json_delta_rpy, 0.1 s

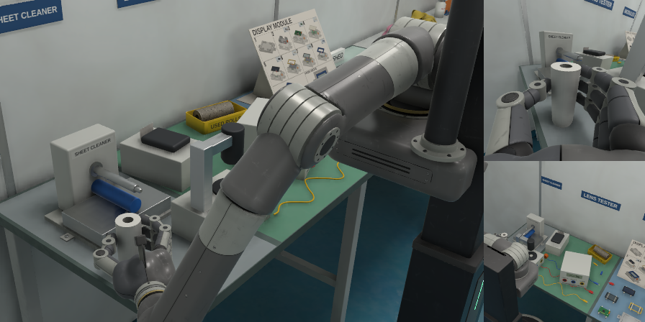R 413 438 91, 87 -50 0, -50 -87 1, 43, tips 0 -34 175, 30 33 178, 0 33 178, -30 33 178. Base. Camera -319 1040 769, 53 -70 -47, -78 -62 3

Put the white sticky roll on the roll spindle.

{"arm": {"position": {"x": -0.5, "y": 0.8, "z": 10.0}, "grip": 0.19, "index": {"index_x": 0.0, "index_y": -1.6, "index_z": 0.5}, "middle": {"middle_x": 0.0, "middle_y": -2.4, "middle_z": 0.5}, "ring": {"ring_x": 0.0, "ring_y": -2.4, "ring_z": 0.6}}}
